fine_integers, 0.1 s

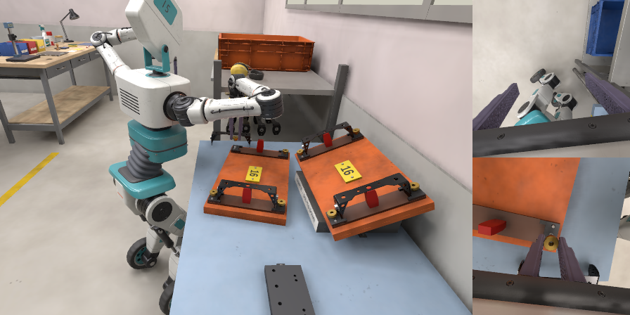R 325 -216 951, 0 -1 -100, -65 76 0, 26. L 270 330 1110, 0 0 -100, 87 -50 0, 128. Base. Camera -512 -1105 1497, 61 64 -47, 74 -67 4
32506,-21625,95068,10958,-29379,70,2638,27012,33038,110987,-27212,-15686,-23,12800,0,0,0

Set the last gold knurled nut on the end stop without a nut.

32505,-21624,94468,13355,-28374,78,0,27017,33038,110983,-27213,-15686,-21,12800,-2,2,0
